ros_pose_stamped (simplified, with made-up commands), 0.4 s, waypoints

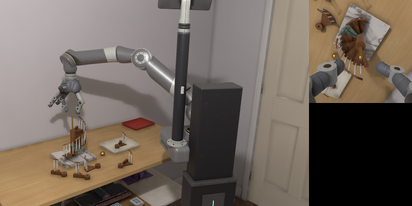R 437 600 298, 0 -1 -100, 63 78 -1, 52, tips 0 -39 176, 30 124 157, 0 37 178, -30 123 159. Base. Camera -1366 643 873, 92 -26 -29, -26 -96 4
pose: {position: {x: 0.4373, y: 0.6001, z: 0.2976}, orientation: {x: 0.335, y: 0.942, z: -0.003, w: 0.000}}
gripper: {position: 0.0524}
thumb: {thumb_x: 0.0000, thumb_y: -0.0389, thumb_z: 0.1756}
index: {index_x: 0.0303, index_y: 0.1244, index_z: 0.1568}
middle: {middle_x: 0.0000, middle_y: 0.0368, middle_z: 0.1778}
ring: {ring_x: -0.0303, ring_y: 0.1228, ring_z: 0.1587}
base: {forward: 0.0000, left: 0.0000, turn_left: 0.000}

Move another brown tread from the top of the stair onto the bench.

pose: {position: {x: 0.4364, y: 0.6001, z: 0.2833}, orientation: {x: 0.335, y: 0.942, z: 0.000, w: 0.002}}
gripper: {position: 0.0474}
thumb: {thumb_x: 0.0000, thumb_y: -0.0354, thumb_z: 0.1756}
index: {index_x: 0.0303, index_y: 0.1241, index_z: 0.1570}
middle: {middle_x: 0.0000, middle_y: 0.0333, middle_z: 0.1778}
ring: {ring_x: -0.0303, ring_y: 0.1250, ring_z: 0.1566}
